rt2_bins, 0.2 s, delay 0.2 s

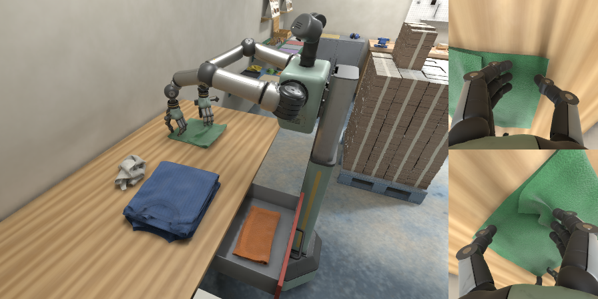R 597 -73 909, -3 1 -100, -77 64 3, 95, tips 0 -57 145, 23 57 147, 0 56 147, -23 56 147. L 678 117 901, -5 0 -100, 100 1 -5, 37, tips 0 28 145, 23 -27 146, 0 -27 147, -23 -27 147. Base. Camera -59 1190 1635, 32 -77 -55, -92 -40 3

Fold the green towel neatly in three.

0 135 126 128 128 129 141 87 128 128 128 128 126 128 128 126 128 128 126 128 128 128 128 128 128 128 180 128 128 128 128 128 128 128 128 128 128 128 128 128 128 128
